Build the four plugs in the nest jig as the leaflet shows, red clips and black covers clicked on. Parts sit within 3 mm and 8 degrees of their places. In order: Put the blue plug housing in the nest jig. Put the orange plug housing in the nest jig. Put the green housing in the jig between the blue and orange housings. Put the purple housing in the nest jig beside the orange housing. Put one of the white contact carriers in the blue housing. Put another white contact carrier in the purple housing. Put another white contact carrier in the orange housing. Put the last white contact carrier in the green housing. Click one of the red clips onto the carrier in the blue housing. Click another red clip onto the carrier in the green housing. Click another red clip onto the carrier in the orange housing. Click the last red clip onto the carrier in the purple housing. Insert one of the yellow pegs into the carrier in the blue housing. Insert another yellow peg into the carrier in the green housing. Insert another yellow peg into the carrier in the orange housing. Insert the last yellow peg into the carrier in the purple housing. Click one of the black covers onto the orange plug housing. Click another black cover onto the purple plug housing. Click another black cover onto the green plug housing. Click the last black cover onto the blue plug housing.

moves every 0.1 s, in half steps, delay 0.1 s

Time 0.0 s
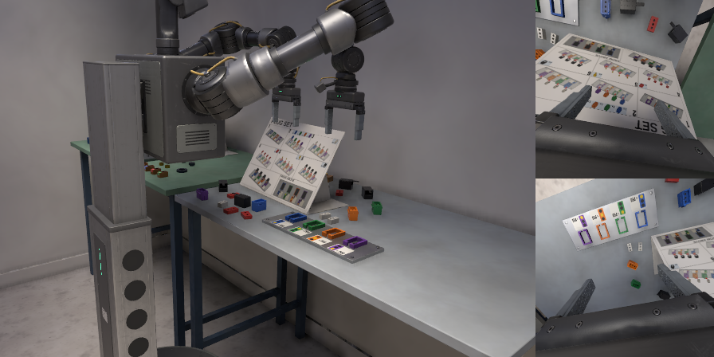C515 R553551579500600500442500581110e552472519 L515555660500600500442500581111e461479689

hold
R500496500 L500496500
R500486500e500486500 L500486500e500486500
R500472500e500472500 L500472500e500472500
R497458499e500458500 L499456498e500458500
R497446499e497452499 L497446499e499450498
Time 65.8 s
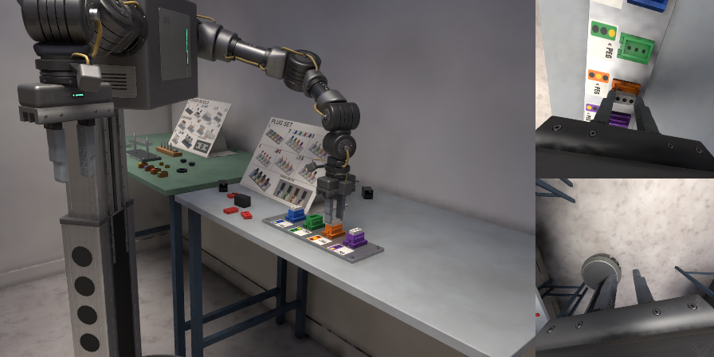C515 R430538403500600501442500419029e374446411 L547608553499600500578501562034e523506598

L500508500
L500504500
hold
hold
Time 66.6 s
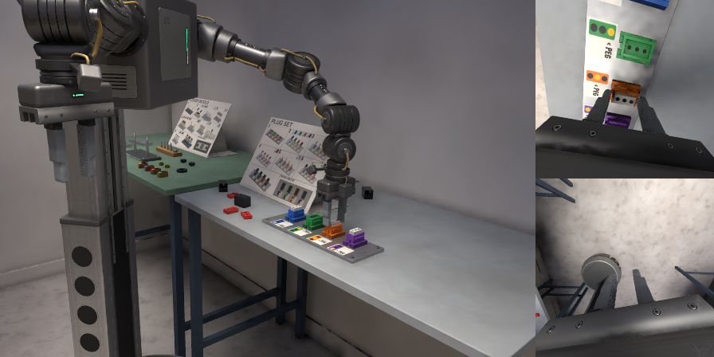C515 R430538403500600501442500419029e374446411 L547610553499600500578500562047e523507598

L500486500
L500464500
L495438521500500500490
L483422558500502500500e528436585
L475416596500504500500e528428619
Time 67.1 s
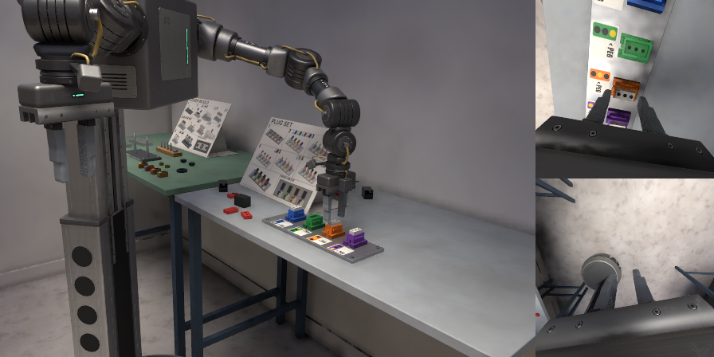C515 R430538403500600501442500419029e374446411 L546604553500600500579500562047e524503601

L474418619
L490422624501504502500
L516424622501506502500
L550426609501506502500
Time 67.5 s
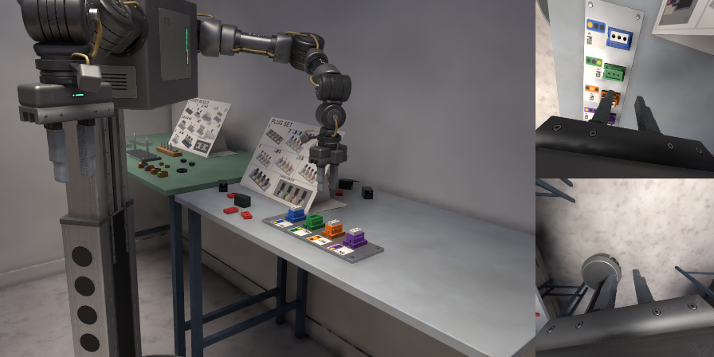C515 R430538403500600501442500419029e374446411 L543588574500600500580500560037e528490625

L577428597501506502500e492438567
L599434586501506502500
L614440581501508502500
L621454582501508502500
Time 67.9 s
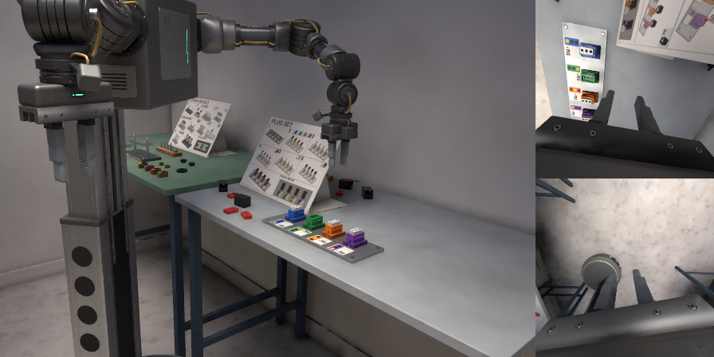C515 R430538403500600501442500419029e374446411 L556574592500600500582500557037e527479639

L622468583500506500500
L610486592500506500500
L588506601501506497500
L553526612501508497500
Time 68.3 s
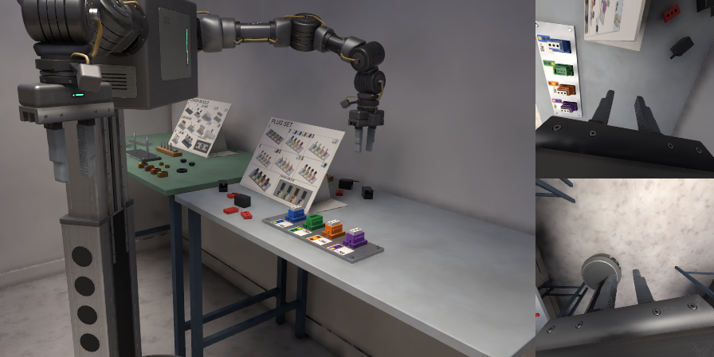C515 R430538403500600501442500419029e374446411 L578567609499600500585501553037e527476634

L515542621501508497500
L479556626502508499500
L453562630502506499500
L437564627500506500500
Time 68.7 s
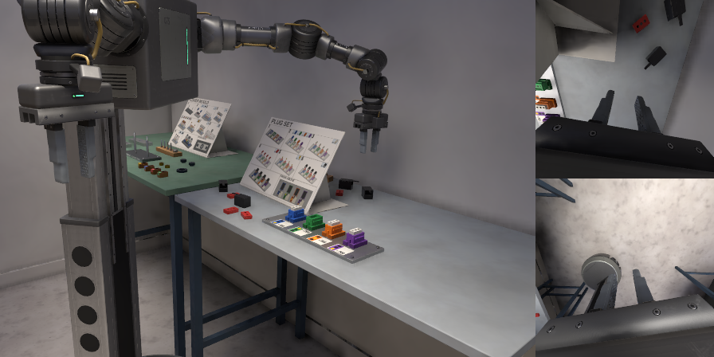C515 R430539403500600501442501419029e374446411 L584574630499600500588501548037e526482640

L430564626500506500500
L428566623500506500500
L427566621500506500500
L431566615
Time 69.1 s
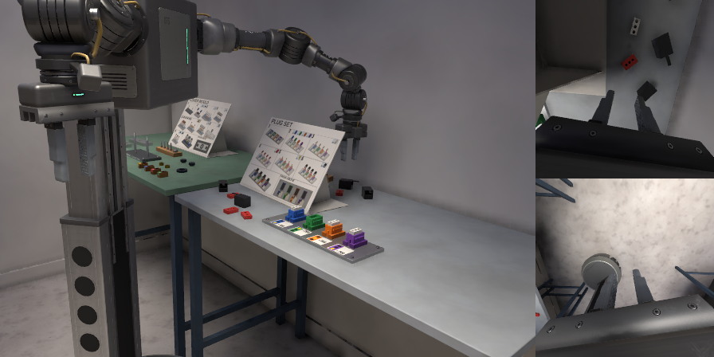C515 R430538403500600501442500419029e374446411 L571587655499600500589501545037e518487662

L437568605500504500500
L448568587
L462566567500502500500
L476558541500502500500
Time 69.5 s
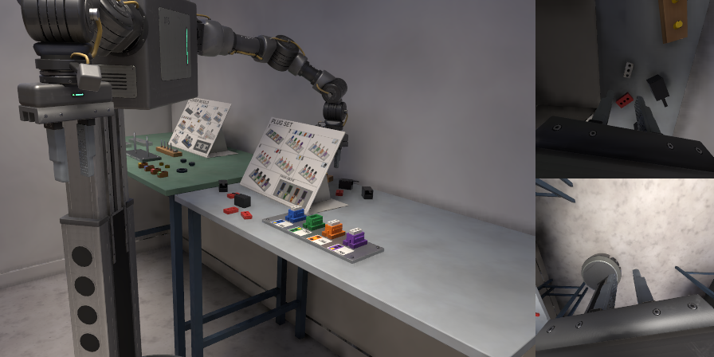C515 R430538403500600501442500419029e374446411 L559600675499600500591501542037e509493675

L487548523
L495532507
L499518503
L500508500
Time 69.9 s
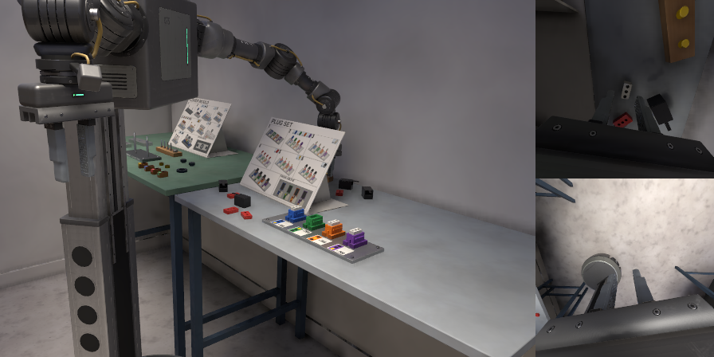C515 R430538403500600501442500419029e374446411 L556609681499600500591501541037e508500676

hold
hold
hold
L504512500501500497500
L506526499
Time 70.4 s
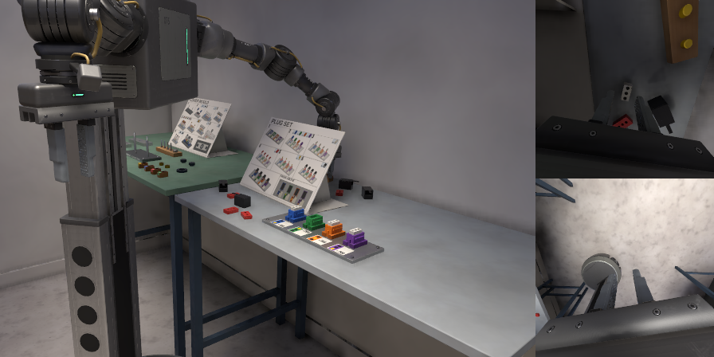C515 R430538403500600501442500419029e374446411 L556610681499600500591501541037e508501675

L506536499
L504536498
L500528500
L500518500500500500463
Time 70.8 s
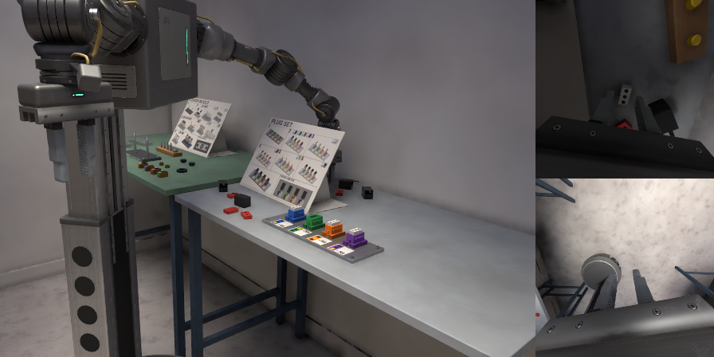C515 R430538403500600501442500419029e374446411 L557616681500600500591500541037e509506672

hold
hold
L500500500
hold
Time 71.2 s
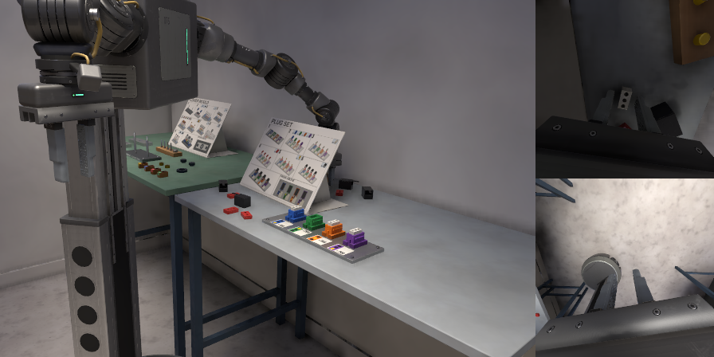C515 R430538403500600501442500419029e374446411 L557618681500600500591500541037e509508670

hold
hold
hold
hold
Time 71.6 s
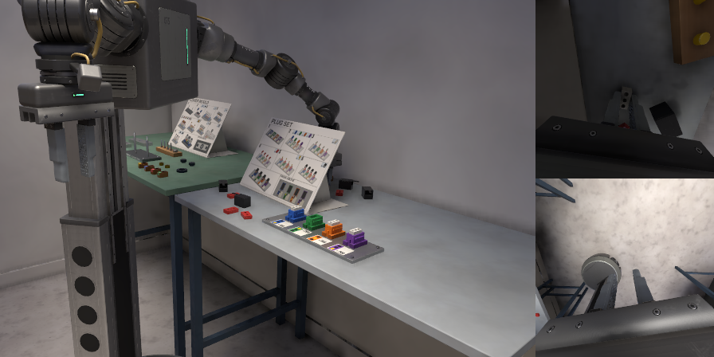C515 R430538403500600501442500419029e374446411 L557618681500600500591500541016e509508670

hold
L500498500
L501480497
L506456490
L524428467
L541412440
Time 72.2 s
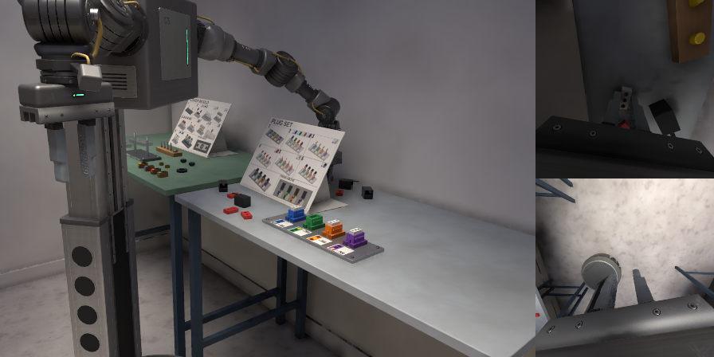C515 R430538403500600501442500419029e374446411 L558613680500600500591500541016e509503673

L559406418
L567410407
L572414400
L573416397500500500500
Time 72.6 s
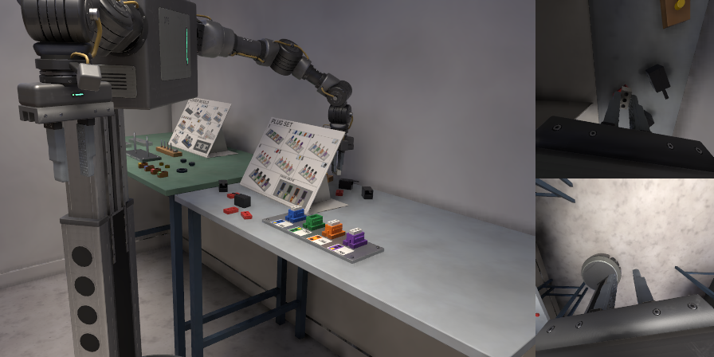C515 R430538403500600501442500419029e374446411 L567598667500600500591500541016e514495668

L572418395
L567418395
L561420392
L550424388
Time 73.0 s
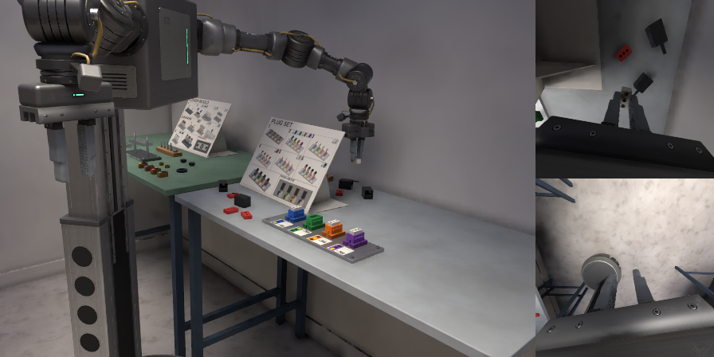C515 R430538403500600501442500419029e374446411 L581582647500600500591500541016e523488651

L528438384
L501452385
L465480390e500468500
L440504396500504500500e497478524
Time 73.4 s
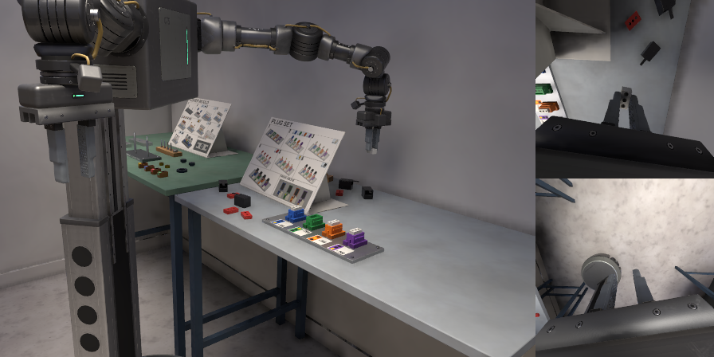C515 R430539403500600501442500419029e374446411 L587570625500600501591499541016e528483634

L417528401498512501500
L405542403498522501500
L401552405498540501500
L401556405498560501500
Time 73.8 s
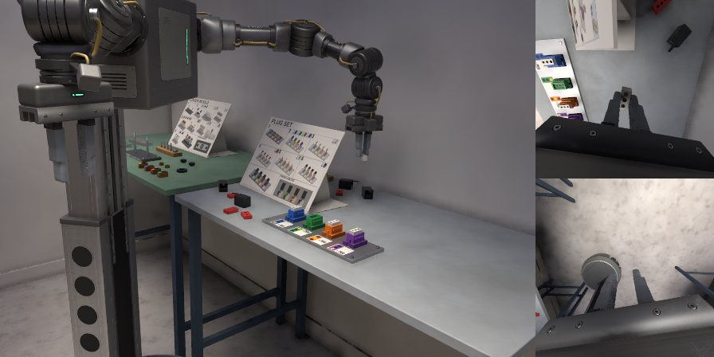C515 R430538403500600501442500419029e374446411 L573573605501600501594499535016e527481638

L405556407498578501500
L408558413501590502500e507520456
L412558417501594502500e507520444
L417560422501592502500e506526438
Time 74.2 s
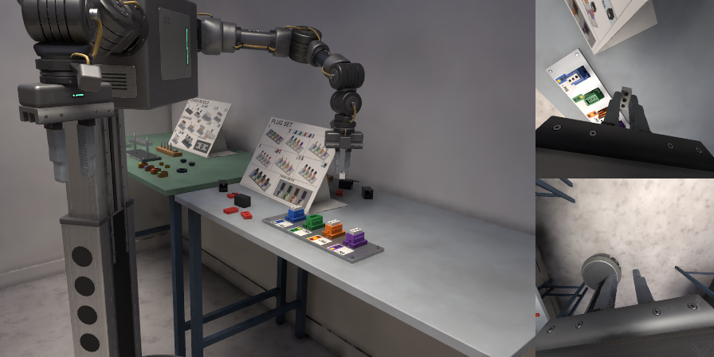C515 R430538403500600501442500419029e374446411 L554584588501600500599499488016e527486634

L424564427498586501500e504532437
L433566436500576500500
L450560451500556500500
L462556466500540500500
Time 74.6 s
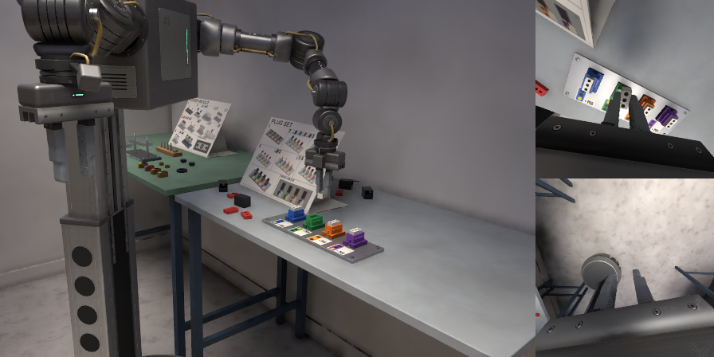C515 R430538403500600501442500419029e374446411 L539596574500600501577500436016e528491622

L478544480498524501500
L490532489497512499500
L496520497
L498510501
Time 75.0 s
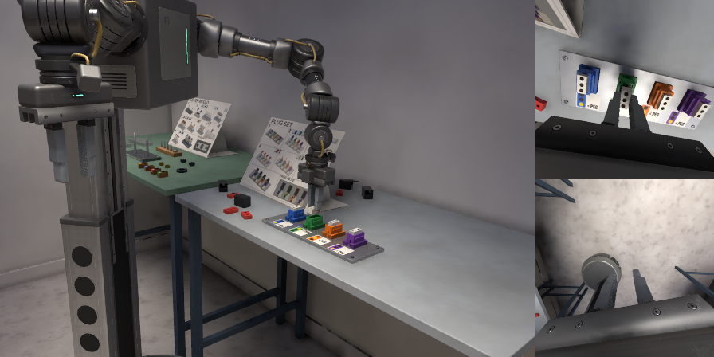C515 R430538403500600501442500419029e374446411 L534605568500600500563500422016e527498616

L500504500
hold
L500500500
hold
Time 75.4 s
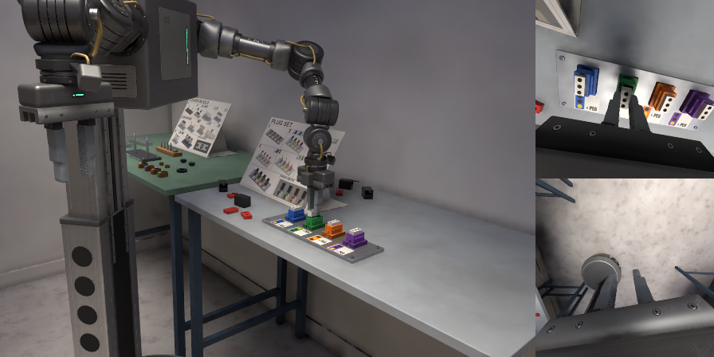C515 R430538403500600501442500419029e374446411 L534606568500600500563499422016e527499616

hold
L503500501
L504500500503502501500
L504500498
L504502498
L500506500
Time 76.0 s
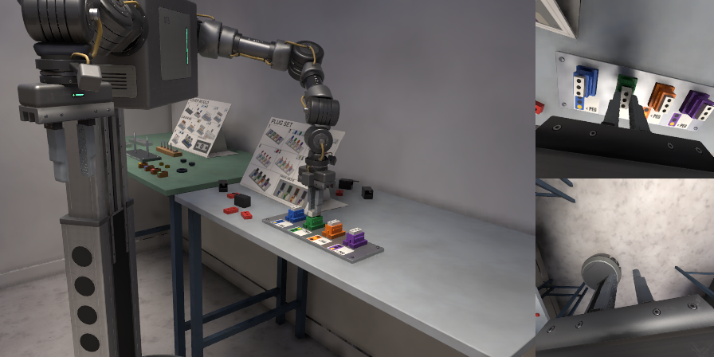C515 R430538403500600501442500419029e374446411 L535606568500600501562500422016e527499615

L500510500
L500512500
L500510500
L500508500
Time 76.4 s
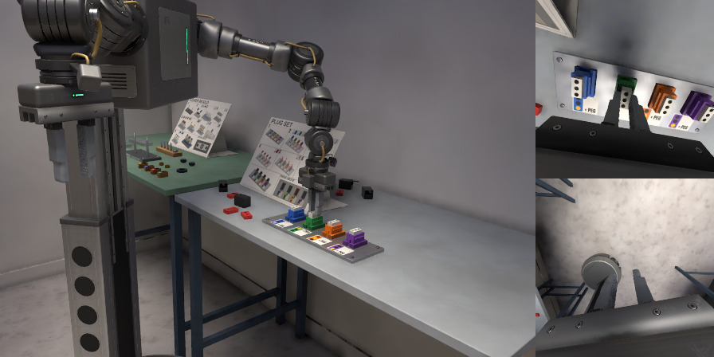C515 R430538403500600501442500419029e374446411 L535608568500600501562501421016e527500614

L500508500
hold
hold
hold
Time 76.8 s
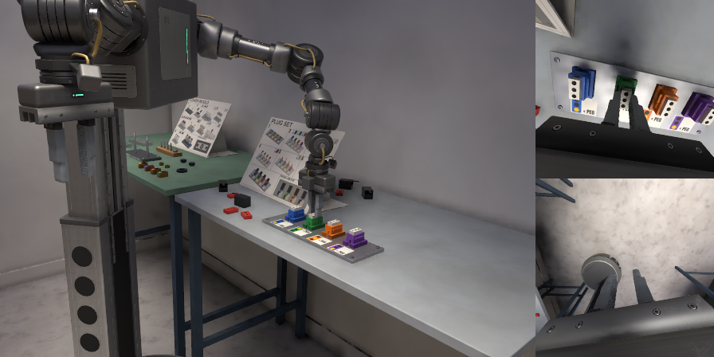C515 R430538403500600501442500419029e374446411 L535609568500600501562501421016e527501614

L499502503500500500513
hold
hold
L500500500
L500496500
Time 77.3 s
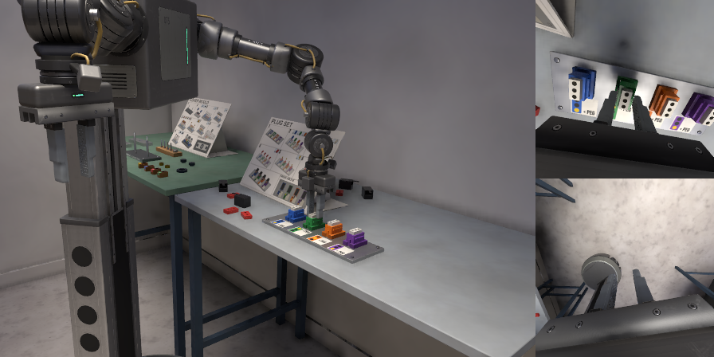C515 R430538403500600501442500419029e374446411 L535610568500600501562500421029e527501614

L496480505
L488464515500500500517
L463460546
L433470580500502500500e503472584
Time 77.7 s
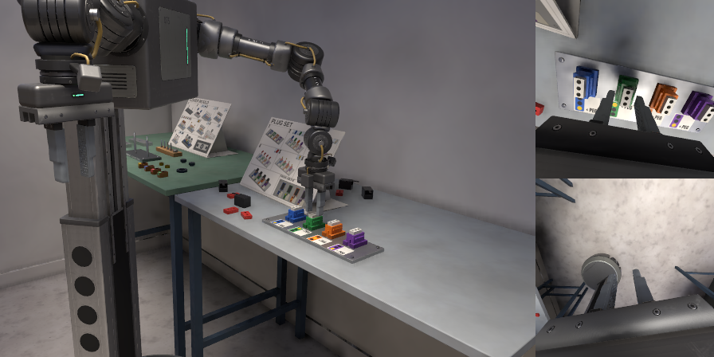C515 R430538403500600501442500419029e374446411 L534606569500600501562500421043e527499616

L412482604e497478603
L405492612498504501500
L404496615
L401500614501504502500e466526621
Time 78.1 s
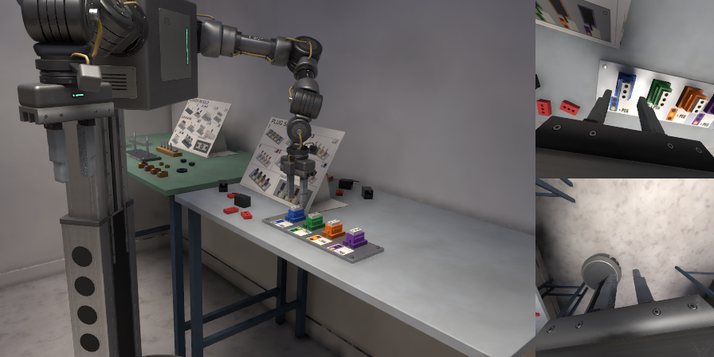C515 R430538403500600501442500419029e374446411 L520602586501600500561500421046e527495634

L401500614501504502500
L401500614501504502500e440538628
L402500616501504502500e431530628
L402500616500504500500e419522627
